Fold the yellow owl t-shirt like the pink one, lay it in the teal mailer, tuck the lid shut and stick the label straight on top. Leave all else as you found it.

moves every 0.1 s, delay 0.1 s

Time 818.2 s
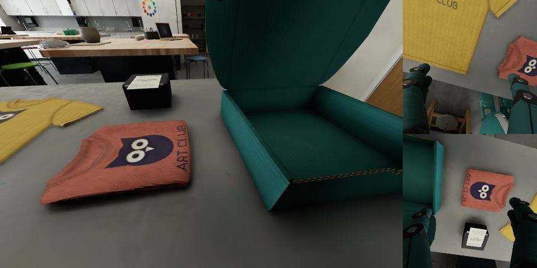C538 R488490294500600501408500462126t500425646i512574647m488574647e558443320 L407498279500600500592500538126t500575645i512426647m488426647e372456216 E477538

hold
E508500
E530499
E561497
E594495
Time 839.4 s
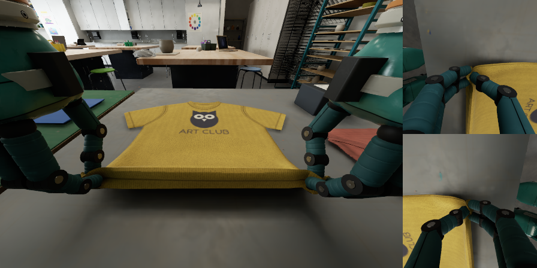C535 R538534277500600499499499400000t500491645i512505646m488504645e613472276 L464533278500600499501501600000t500507645i512494646m488493646e390480277 E500535

R500479506498500500500 L499478506
R500479507498500500500 L499479506498500500500
R500479508 L500479507
R500479508498500500500 L500480508498500500500
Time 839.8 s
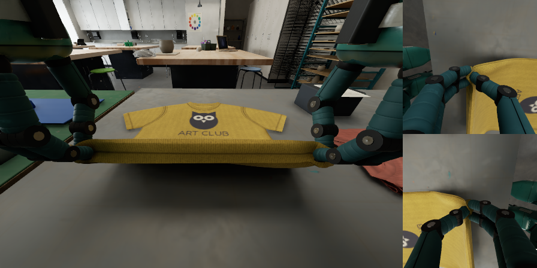C535 R538524280500600497499497400000t500491645i512505646m488504645e613465277 L464524281500600496501504600000t500507645i512494646m488493646e390474279 E500535

R500482508 L500483507
R500487506 L500487506
R500492503 L500492504
R500497501
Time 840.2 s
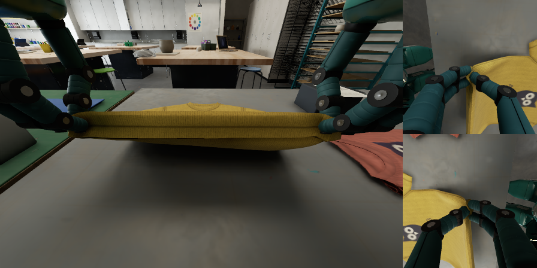C535 R538517283500600495499495400000t500491645i512505646m488504645e613461277 L464517284500600495501505600000t500507645i512494646m488493646e390469280 E500535

hold
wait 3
R500499500 L500499500
R499494501 L499494501
R499488503499500500500 L498488502499500500500
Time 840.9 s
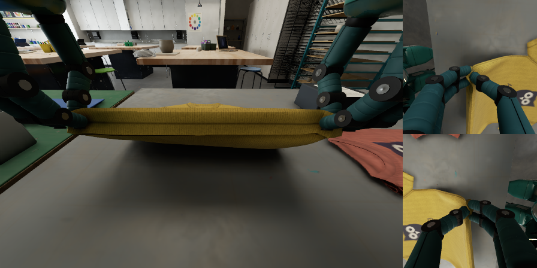C535 R538516283500600495499495400000t500491645i512505646m488504645e613460277 L464515284500600495501505600000t500507645i512494646m488493646e390468280 E500535

R498481503 L498480503
R498475504 L498475504
R498472504 L498472504
R498472504e496482501 L498472503499500500500e501480500
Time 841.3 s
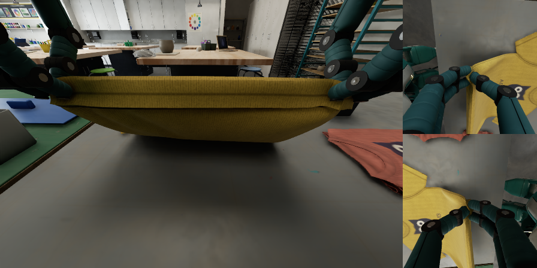C535 R537507284500600495499494400000t500491645i512505646m488504645e612456278 L463507285500600494501506600000t500507645i512494646m488493646e390464280 E500535

R498472503499500500500 L497472503e500473498
R499472502 L498472502e500472497
R499472501500500500500 L499472501
R499471500501500500500 L499471500501500501500e500477497
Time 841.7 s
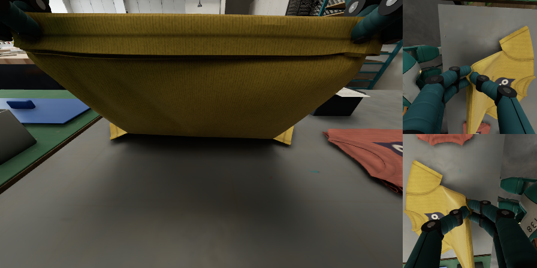C535 R537494285500600494499494400000t500491645i512505646m488504645e610449278 L462494286500600494501506600000t500507645i512494646m488493646e390454279 E500535

R499471500503500500500 L499472500503500501500e501472495
R500471500504500499500 L500471499504500500500
R500472499504500499500 L500471499504500500500
R500472498504500500500 L500472499504500500500e501479494
